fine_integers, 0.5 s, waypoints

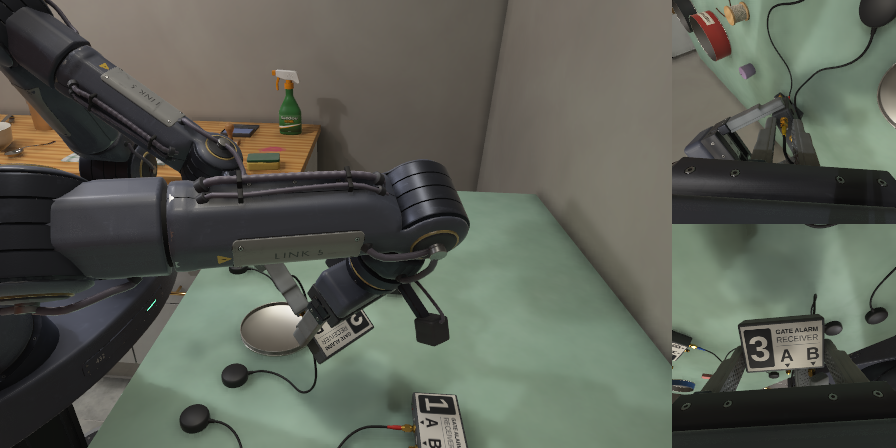R 547 -82 105, -42 30 -86, -57 -82 0, 84. L 506 -87 124, 67 -45 -59, -13 71 -69, 18. Camera 640 -515 467, -18 87 -46, 98 21 1
54736,-8177,10528,-27468,8581,7649,8436,50581,-8704,12360,-5004,23034,-8631,1760

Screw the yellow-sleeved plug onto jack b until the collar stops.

54737,-8211,10561,-27471,8584,7637,7202,50532,-8753,12333,-13441,21418,-11589,1461
